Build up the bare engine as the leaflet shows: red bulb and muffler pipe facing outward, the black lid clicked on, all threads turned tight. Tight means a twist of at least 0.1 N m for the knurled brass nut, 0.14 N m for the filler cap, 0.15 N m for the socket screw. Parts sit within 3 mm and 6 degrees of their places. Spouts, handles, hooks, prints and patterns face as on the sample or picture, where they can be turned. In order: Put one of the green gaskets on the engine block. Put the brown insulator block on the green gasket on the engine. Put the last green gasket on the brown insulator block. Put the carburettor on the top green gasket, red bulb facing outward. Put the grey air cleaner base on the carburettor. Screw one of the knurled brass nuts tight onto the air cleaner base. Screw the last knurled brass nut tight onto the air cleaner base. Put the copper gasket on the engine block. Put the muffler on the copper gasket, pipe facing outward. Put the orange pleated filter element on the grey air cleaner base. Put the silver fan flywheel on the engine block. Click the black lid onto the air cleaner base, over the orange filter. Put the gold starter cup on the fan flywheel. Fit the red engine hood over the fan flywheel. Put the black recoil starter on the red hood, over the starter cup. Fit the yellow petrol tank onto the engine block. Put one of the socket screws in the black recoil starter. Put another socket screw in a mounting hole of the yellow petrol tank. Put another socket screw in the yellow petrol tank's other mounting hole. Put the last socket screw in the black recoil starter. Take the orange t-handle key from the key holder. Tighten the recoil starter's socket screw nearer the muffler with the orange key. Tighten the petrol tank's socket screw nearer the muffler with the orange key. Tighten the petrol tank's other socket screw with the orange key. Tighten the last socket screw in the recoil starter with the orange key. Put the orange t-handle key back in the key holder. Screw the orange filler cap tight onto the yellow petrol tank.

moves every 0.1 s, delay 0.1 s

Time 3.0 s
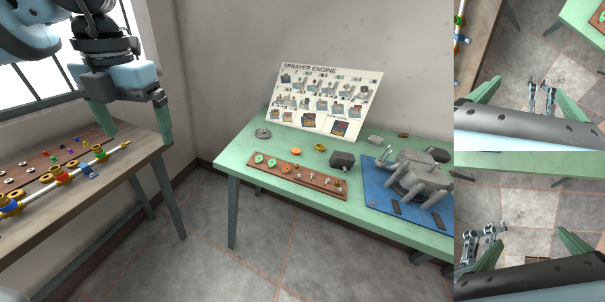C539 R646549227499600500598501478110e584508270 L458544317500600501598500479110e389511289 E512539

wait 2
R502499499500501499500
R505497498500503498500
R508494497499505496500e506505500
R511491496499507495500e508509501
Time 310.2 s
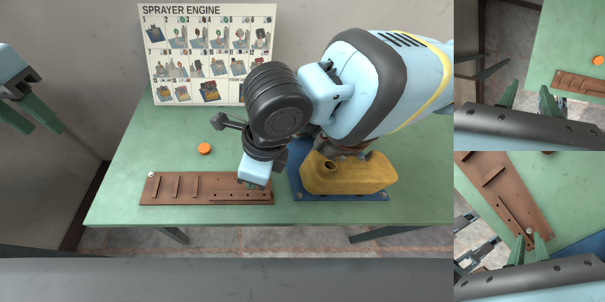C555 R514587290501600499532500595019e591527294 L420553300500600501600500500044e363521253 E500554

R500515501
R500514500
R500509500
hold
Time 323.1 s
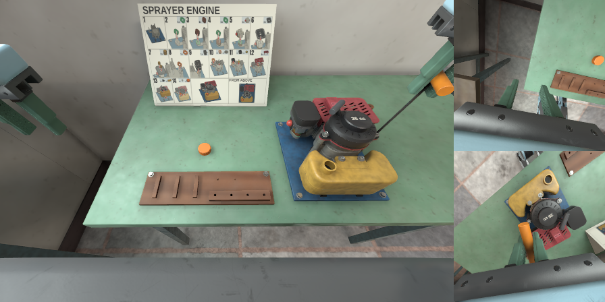C555 R581543311501600500410501544015e631517260 L420553300500600501600500500044e363521253 E500554

R500501500500529500500
R500501500500510500500
hold
hold
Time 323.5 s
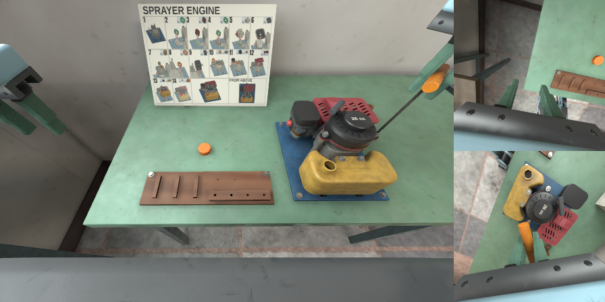C555 R581543311502600500431501572015e631516259 L420553300500600501600500500044e363521253 E500554

R500501500500522500500
R500500500500544500500e500496498
R500500499500552501500
R500500499500552501500e501495496
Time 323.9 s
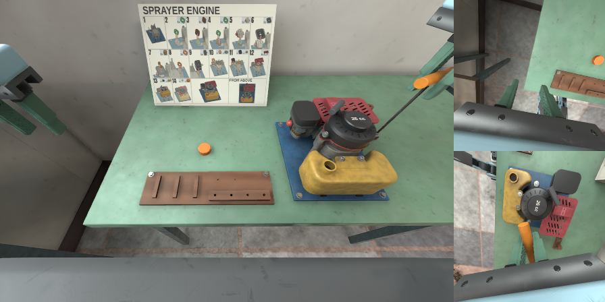C555 R581543311502600500466501594015e631516259 L420553300500600501600500500044e363521253 E500554

R500500499500552500500
R500500500499552500500
R500500500499552500500e499495498
R500500500500552500500
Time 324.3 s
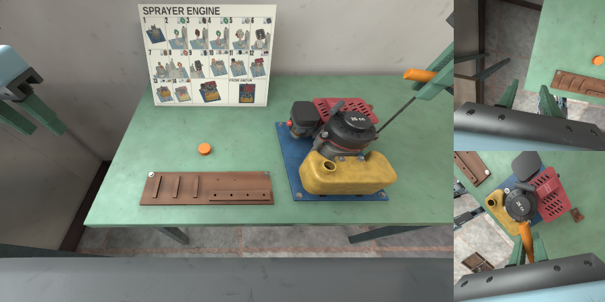C555 R581543311502600499543500590015e631514258 L420554301500600501600500500044e363521253 E500554

R500500499500553500500
R500500500500553500500e500495497
R500500500500552501500
R499500500500552500500
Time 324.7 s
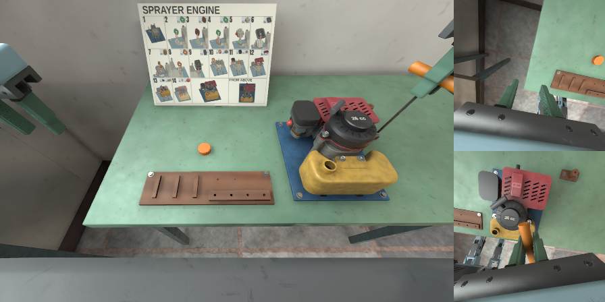C555 R581543310502600499595499533015e631512257 L420553300500600501600500500044e363521253 E500554

R499500500500552500500e499494498
R500500500500552501500
R500500500500552501500e501502500
R500500500500553500500
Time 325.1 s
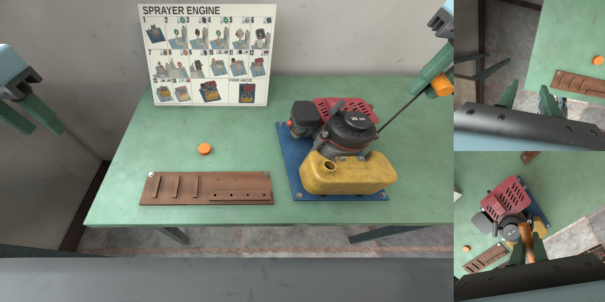C555 R581543310502600499594498465015e630510256 L420553300500600501600500500044e363521253 E500554

R500500500500553500500
R500500500500552500500
R500500500500552500500
R500500500500552500500
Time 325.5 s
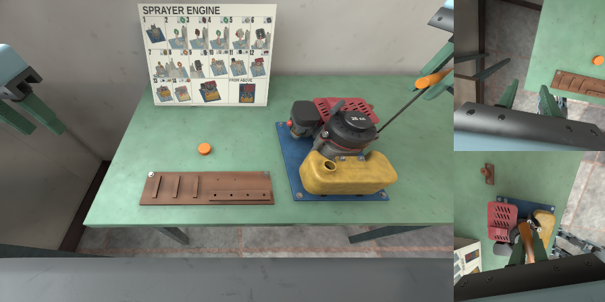C555 R581543310501600499532499405015e630510256 L420553300500600501600500500044e363521253 E500554

R500500500500553500500
R500500500500549500500
R500500500500530500500
R500500500500511500500
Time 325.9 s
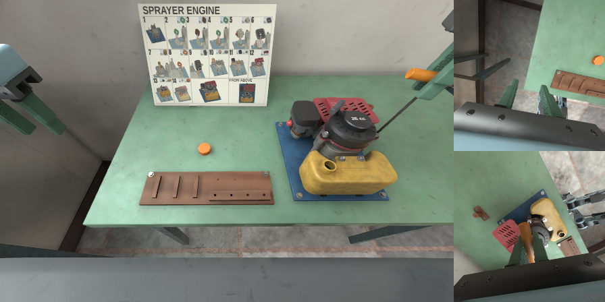C555 R581543310501600499461500408015e630510256 L420553300500600501600500500044e363521253 E500554

hold
hold
R500497500500493500500
R500494500500485500500
